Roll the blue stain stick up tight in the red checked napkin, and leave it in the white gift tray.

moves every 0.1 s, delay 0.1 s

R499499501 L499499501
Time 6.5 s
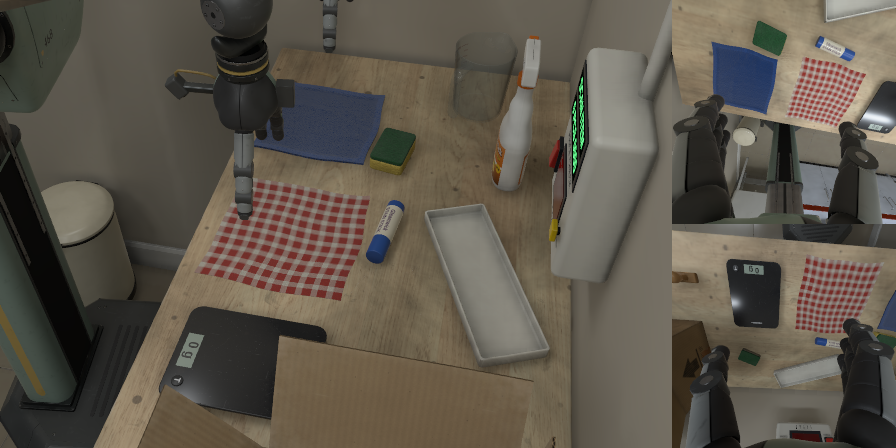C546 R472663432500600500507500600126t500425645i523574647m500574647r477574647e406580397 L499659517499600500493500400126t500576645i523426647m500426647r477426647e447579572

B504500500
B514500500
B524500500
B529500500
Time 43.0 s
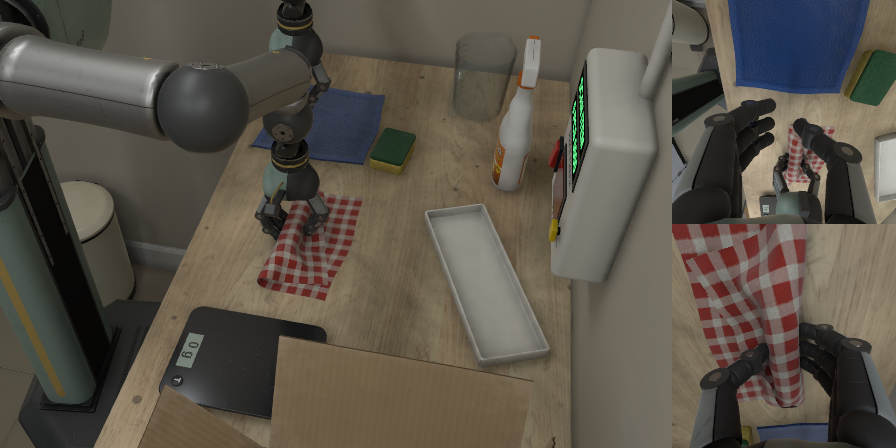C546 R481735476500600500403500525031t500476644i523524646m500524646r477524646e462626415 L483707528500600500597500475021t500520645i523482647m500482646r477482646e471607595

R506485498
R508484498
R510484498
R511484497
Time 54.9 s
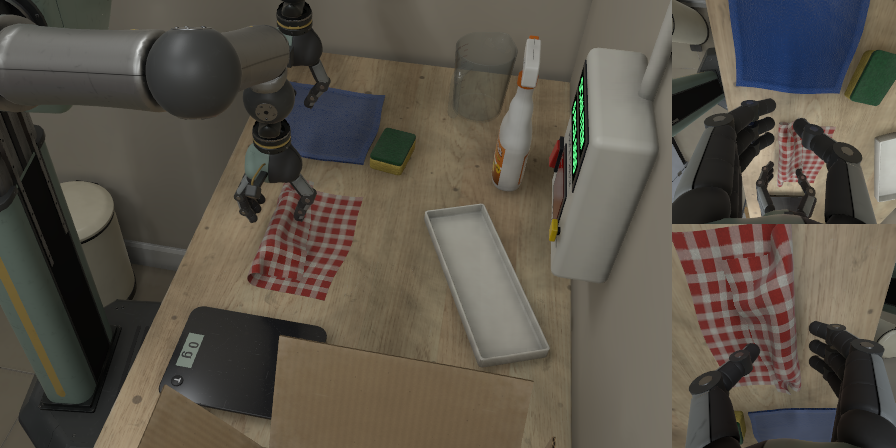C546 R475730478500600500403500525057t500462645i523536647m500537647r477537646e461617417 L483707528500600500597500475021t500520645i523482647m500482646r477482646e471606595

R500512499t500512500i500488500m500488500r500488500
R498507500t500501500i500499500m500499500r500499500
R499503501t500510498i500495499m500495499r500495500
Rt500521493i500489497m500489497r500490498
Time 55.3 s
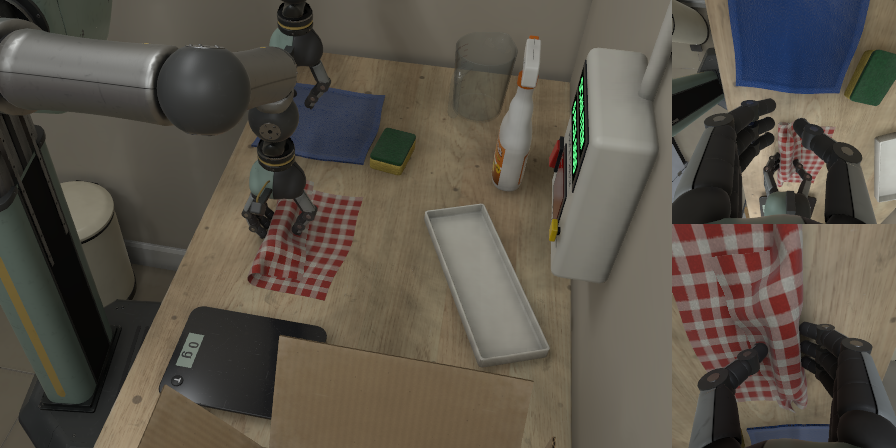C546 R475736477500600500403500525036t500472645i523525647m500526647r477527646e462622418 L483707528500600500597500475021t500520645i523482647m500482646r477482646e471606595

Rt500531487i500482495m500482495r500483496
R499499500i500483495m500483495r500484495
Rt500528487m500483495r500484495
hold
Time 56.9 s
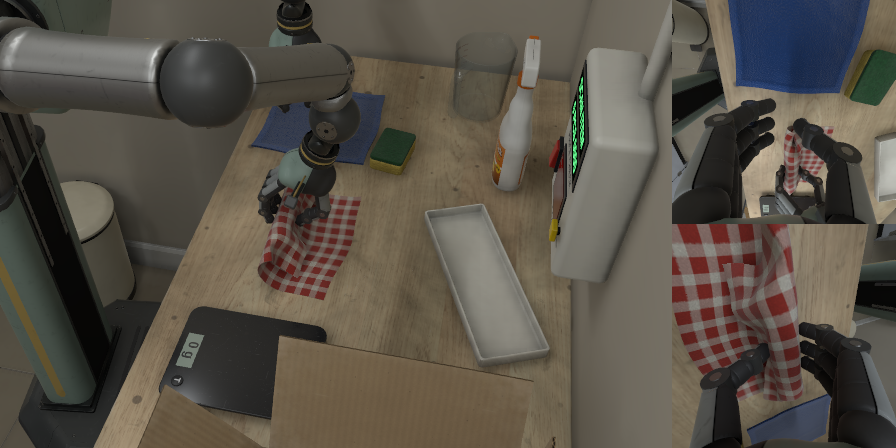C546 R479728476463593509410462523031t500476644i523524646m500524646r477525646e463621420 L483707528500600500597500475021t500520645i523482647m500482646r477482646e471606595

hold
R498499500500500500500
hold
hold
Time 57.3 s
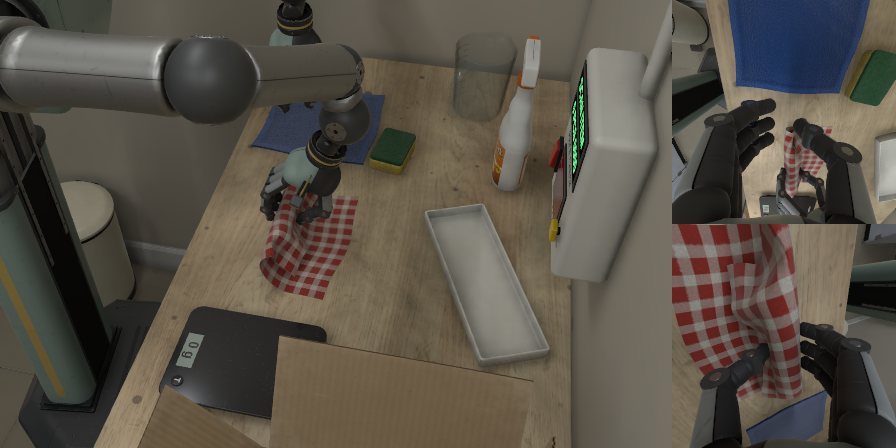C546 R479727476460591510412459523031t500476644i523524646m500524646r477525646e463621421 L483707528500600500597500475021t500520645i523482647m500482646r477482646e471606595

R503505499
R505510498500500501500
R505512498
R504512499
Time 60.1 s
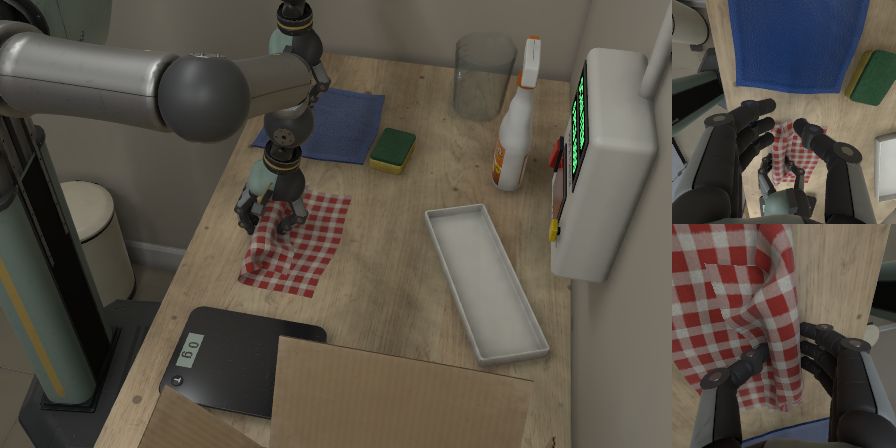C546 R470736479481598505405480524031t500476644i523524647m500524646r477525646e462624417 L483707528500600500597500475021t500520645i523482647m500482646r477482646e471607595

hold
R500500500t500525490i500485496m500485496r500486497
Rt500513496i500493498m500493498r500493499
R501499501t500499500i500501500m500501500r500501500
R503498502500500498500t500493501i500504500m500504500r500504500
R505494501498500492500t500492501i500505500m500505500
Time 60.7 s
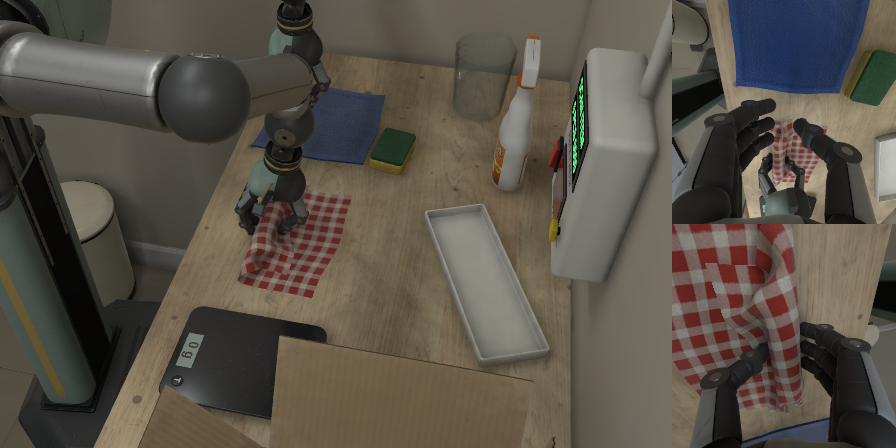C546 R470736479480598505405480524032t500476644i523525647m500525646r477525646e462624417 L483707528500600500597500475021t500520645i523482647m500482646r477482646e471607595

R506490499496500485500t500492501
R506489499495500482500t500497500m500502500
R506489499495500482500t500499500i500501500
R507489498495500481500i500499500e502486510
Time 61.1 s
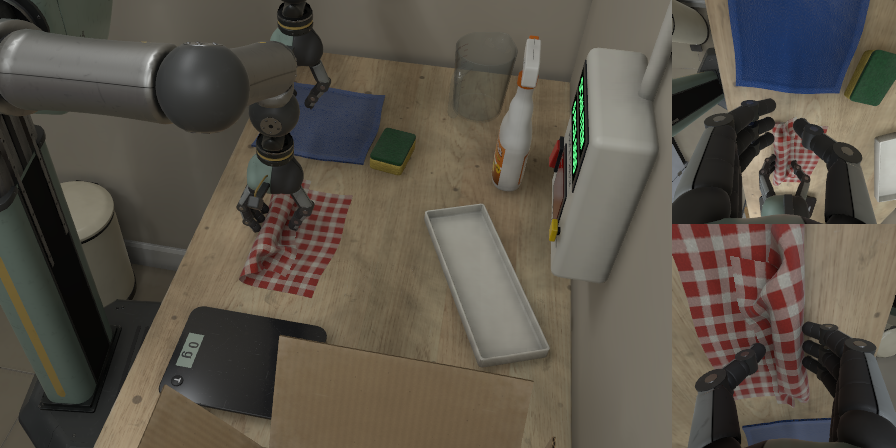C546 R474733479499600500403499525043t500469645i523529647m500530647r477529646e462620418 L483707528500600500597500475021t500520645i523482647m500482646r477482646e471607595

R507490498496500481500i500499500
R507492498495500482500
R507493498495500482500
R507493498495500481500
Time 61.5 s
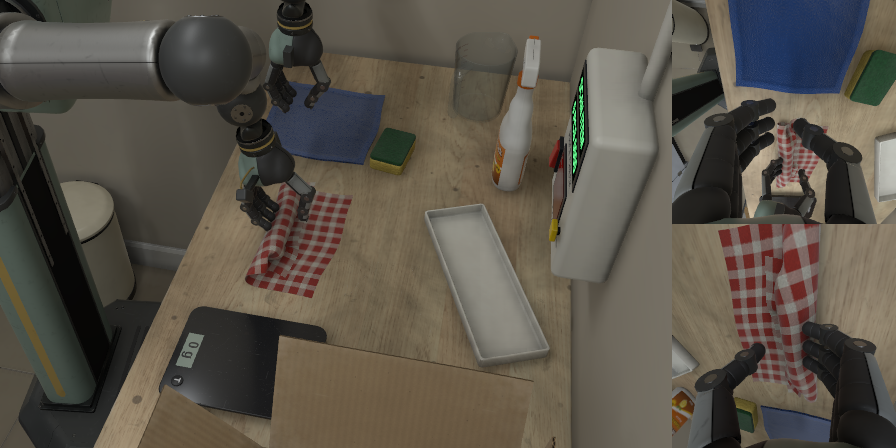C546 R478729477527596493407528524043t500469645i523529647m500530647r477529646e463615424 L483707528500600500597500475021t500520645i523482647m500482646r477482646e471606595

R506494498495500482500
R506491499495500482500e508495545
R505489499496500482500m500499500e504487557
R503492500497500489500e501490540
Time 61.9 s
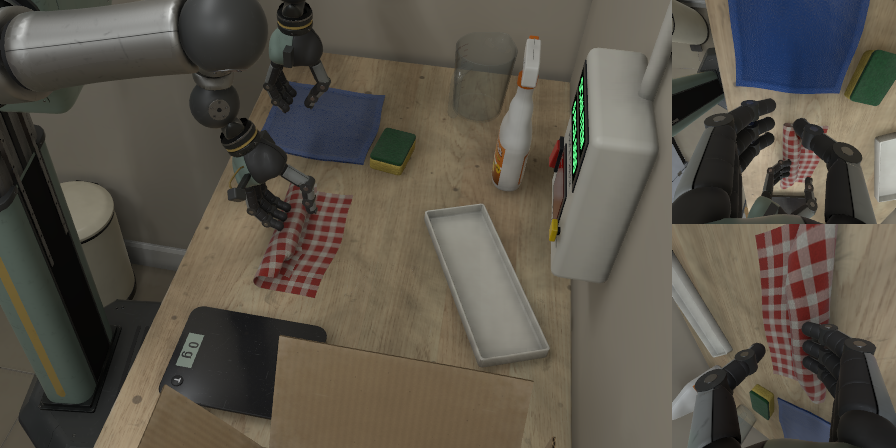C546 R482726476552584487418554521043t500469645i523529647m500529646r477529646e467614439 L483707528500600500597500475021t500520645i523482647m500482646r477482646e471606595

Re499496516
R499499499500501499500
hold
hold
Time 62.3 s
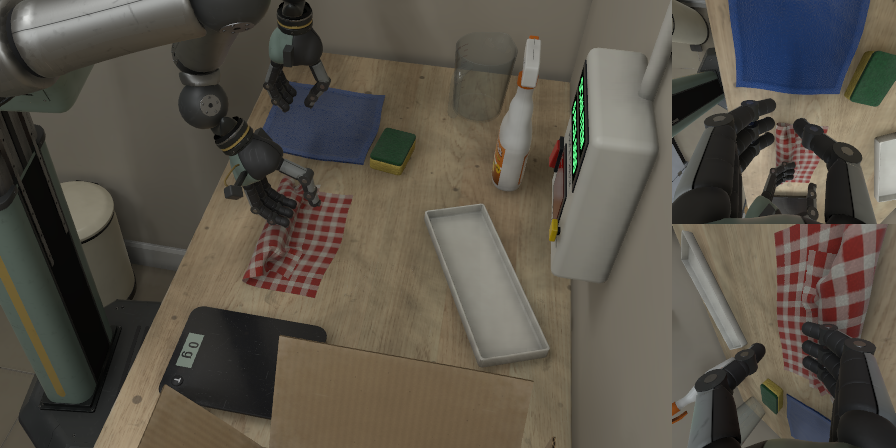C546 R483724476560578484424562520043t500469645i523529647m500529646r477529646e467611451 L483707528500600500597500475021t500520645i523482647m500482646r477482646e471607595

hold
hold
hold
hold
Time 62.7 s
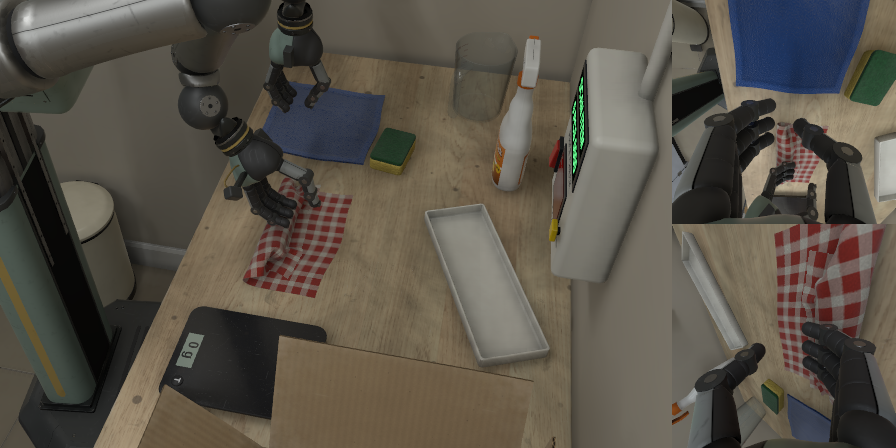C546 R483724476560578484424562520042t500469645i523529647m500529646r477529646e467611451 L483707528500600500597500475021t500520645i523482647m500482646r477482646e471606595

hold
hold
R497501500501500503500
R496502500501500506500
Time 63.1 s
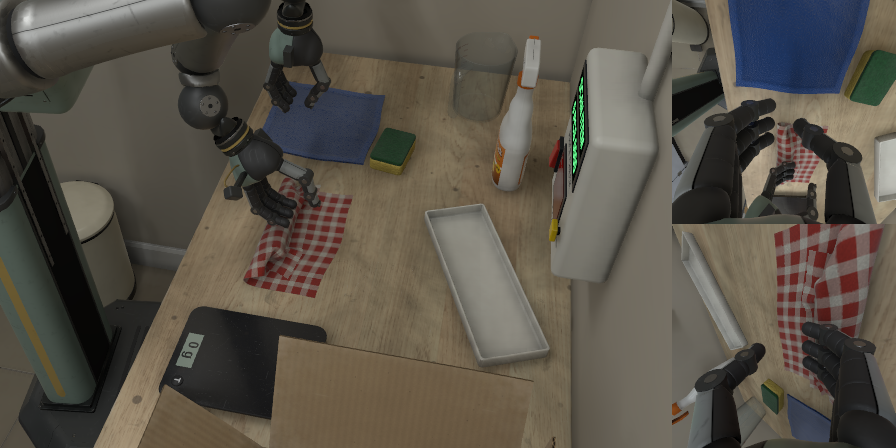C546 R483724476560578484424562520042t500469645i523529647m500529646r477529646e467611451 L483707528500600500597500475021t500520645i523482647m500482646r477482646e471606595

R497505500501500505500
R498507500
R498507500
R497505500
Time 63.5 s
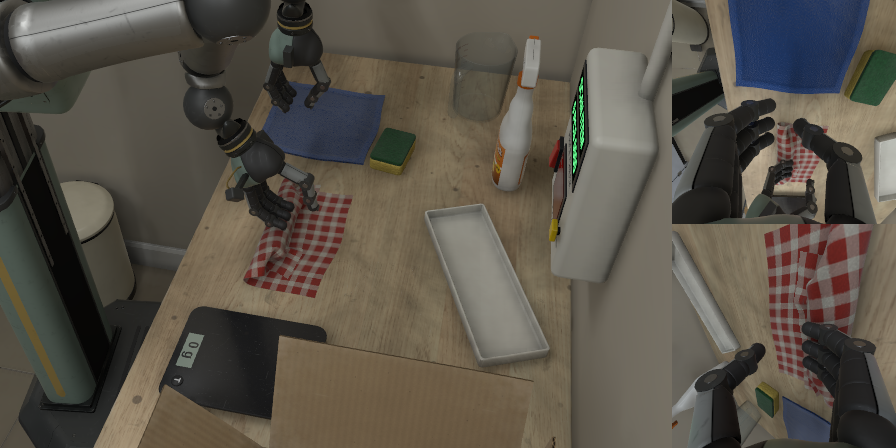C546 R482726476555582485421557521042t500469645i523529647m500529646r477529646e467611446 L483707528500600500597500475021t500520645i523482647m500482646r477482646e471607595

R491503502501500502500i500502500m500502500r500501501
R485501503501500504500
R482501503501500504500i500505501m500505501r500504502
R482502504i500506501
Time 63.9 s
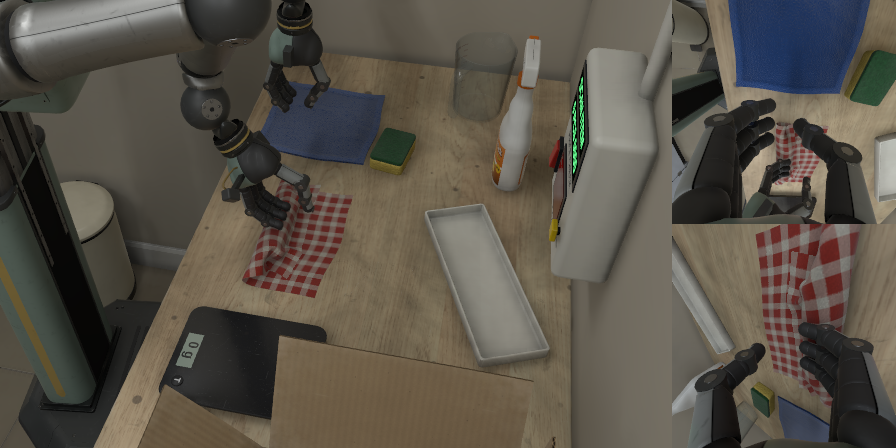C546 R479727477553584486419554521040t500469645i523525646m500526646r477526646e467612446 L483707528500600500597500475021t500520645i523482647m500482646r477482646e471607595

R488502503500500501500i500505501m500505501r500505501
R494502501i500506501
Ri500506501m500506502r500507501
Rr500507501
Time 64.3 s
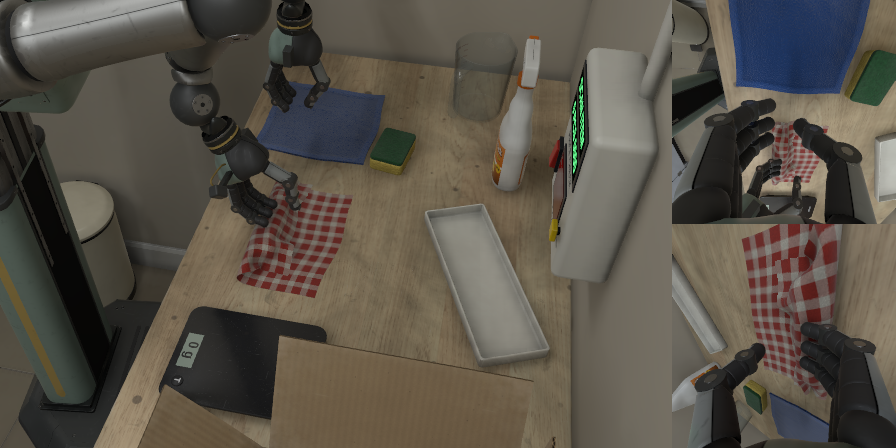C546 R474727479551585487417552521041t500469645i523528646m500527646r477526646e467612448 L483707528500600500597500475021t500520645i523482647m500482646r477482646e471607595

R499501499t500499500i500507501m500507502r500509501
R499497499501500502500t500495500i500511501m500512501r500514501
R498493500501500505500t500493500i500514501m500515501r500516501
R497493500502500509500t500493500i500507500m500514500
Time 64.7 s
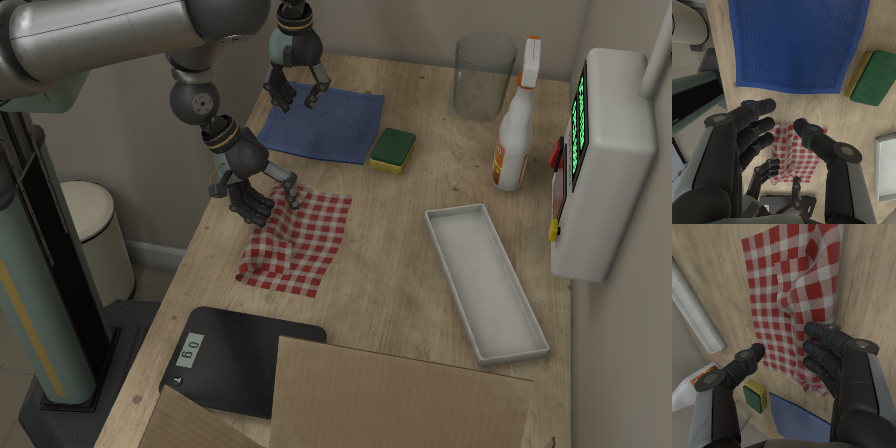C546 R474726478549586487417551521046t500468645i523533647m500532647r477533647e467611446 L483707528500600500597500475021t500520645i523482647m500482646r477482646e471607595

R496493500503500513500i500500499m500503499r500501499
R496494500504500516500m500497499r500496499
R497496500505500517500m500494499r500495499
R497498501505500516500i500498500m500496500
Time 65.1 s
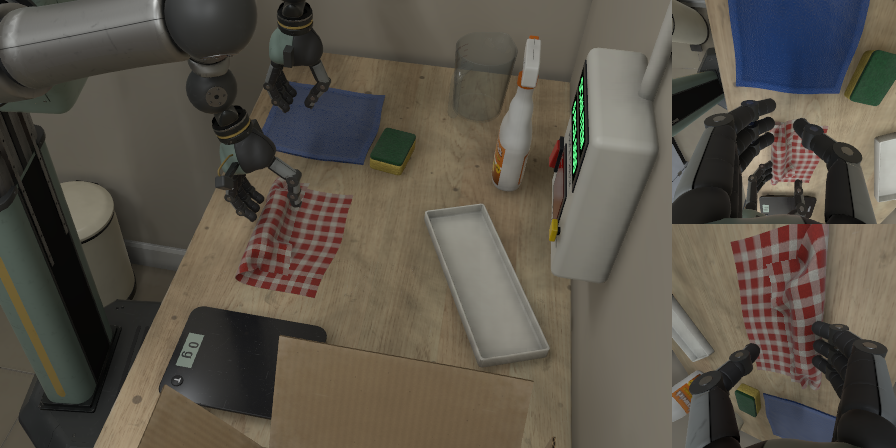C546 R473724479532594491409533523062t500462645i523539646m500541647r477541647e463608431 L483707528500600500597500475021t500520645i523482647m500482646r477482646e471607595

R496499501504500516500r500498500e494503479
R496499501504500516500e495502485
R497499501504500515500
R498499500503500509500
